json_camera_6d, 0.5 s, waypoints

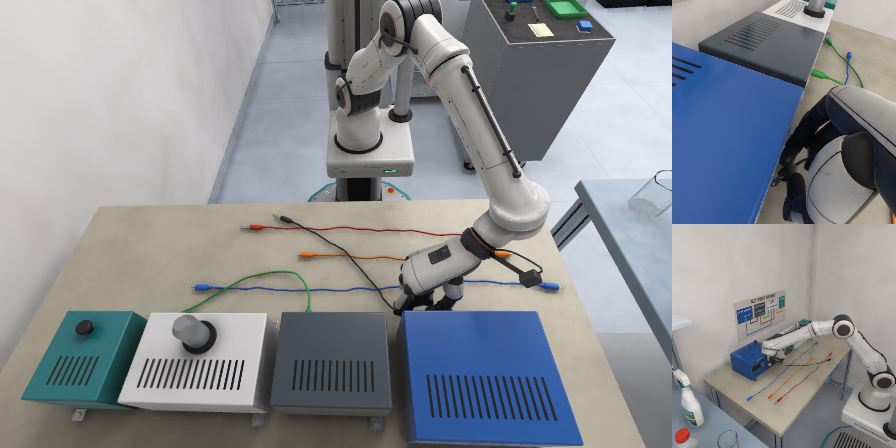R 185 207 664, 4 85 53, -100 1 6, 0, tips 8 54 151, 26 79 157, 9 64 89, -15 61 80, -31 59 72. Base. Camera 1564, -6 -58 -81
{"arm": {"position": [0.185, 0.207, 0.664], "rotation": [-0.042, 0.532, -0.846, -0.998, 0.013, 0.057], "gripper": 0.000, "thumb": [0.008, 0.054, 0.151], "index": [0.026, 0.079, 0.157], "middle": [0.009, 0.064, 0.089], "ring": [-0.015, 0.061, 0.080], "little": [-0.031, 0.059, 0.072]}, "base": [0.000, 0.000, 0.000]}

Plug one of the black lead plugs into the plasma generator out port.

{"arm": {"position": [0.186, 0.207, 0.664], "rotation": [-0.044, 0.544, -0.838, -0.998, 0.010, 0.059], "gripper": 0.001, "thumb": [0.027, 0.071, 0.145], "index": [0.030, 0.062, 0.146], "middle": [0.009, 0.064, 0.089], "ring": [-0.015, 0.061, 0.079], "little": [-0.031, 0.060, 0.071]}, "base": [0.000, 0.000, -0.001]}
